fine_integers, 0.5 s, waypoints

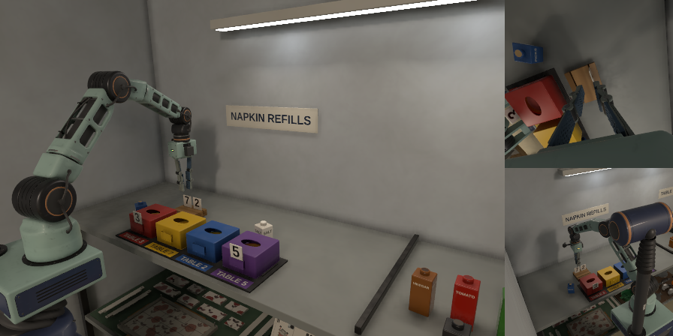R 599 123 125, -1 1 -100, 100 -9 -1, 24. Base. Camera -323 -917 562, 77 58 -27, 60 -80 -3
59894,12256,12526,-23109,-21095,-41,2447,0,0,0

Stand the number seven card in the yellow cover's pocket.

61091,13412,11082,-22128,-22379,26,2447,14,4,1
